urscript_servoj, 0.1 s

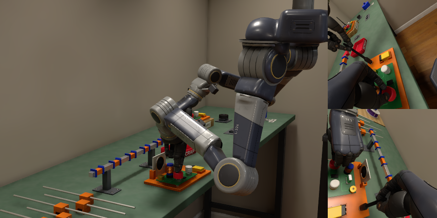R joints 42 55 -83 110 48 -71 15, 438 -39 139, 0 0 -100, 69 72 0, 0, tips 11 38 125, 20 53 126, 6 45 70, -9 42 62, -22 40 57. L joints 67 22 -77 109 55 -92 -55, 367 114 67, 1 0 -100, -19 98 0, 0, tips 14 -37 124, 16 -59 126, 7 -44 74, -10 -41 66, -22 -39 60. Torso joints 623. Base. Camera -262 1385 533, 47 -86 -19, -88 -48 1
servoj([0.7328, 0.9600, -1.4533, 1.9230, 0.8462, -1.2390, 0.2659]) # right
rq_move(255) # right
set_thumb([0.011, 0.038, 0.125]) # right
set_index([0.020, 0.053, 0.126]) # right
set_middle([0.006, 0.045, 0.070]) # right
set_ring([-0.009, 0.042, 0.062]) # right
set_little([-0.022, 0.040, 0.057]) # right
servoj([1.1774, 0.3833, -1.3402, 1.8968, 0.9603, -1.6010, -0.9545]) # left
rq_move(255) # left
set_thumb([0.014, -0.037, 0.124]) # left
set_index([0.016, -0.059, 0.126]) # left
set_middle([0.007, -0.044, 0.074]) # left
set_ring([-0.010, -0.041, 0.066]) # left
set_little([-0.022, -0.039, 0.060]) # left
set_torso([0.623])
set_base([0.000, 0.000, 0.0000])

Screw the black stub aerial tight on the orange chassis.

servoj([0.7308, 0.9624, -1.4502, 1.9175, 0.8491, -1.2397, 0.2635]) # right
rq_move(254) # right
set_thumb([0.022, 0.055, 0.118]) # right
set_index([0.019, 0.038, 0.119]) # right
set_middle([0.006, 0.045, 0.069]) # right
set_ring([-0.009, 0.042, 0.063]) # right
set_little([-0.021, 0.040, 0.057]) # right
servoj([1.2014, 0.3612, -1.3582, 1.8659, 0.9461, -1.5872, -0.9911]) # left
rq_move(254) # left
set_thumb([0.018, -0.034, 0.126]) # left
set_index([0.017, -0.053, 0.124]) # left
set_middle([0.007, -0.043, 0.074]) # left
set_torso([0.622])
set_base([0.000, 0.000, -0.0001])
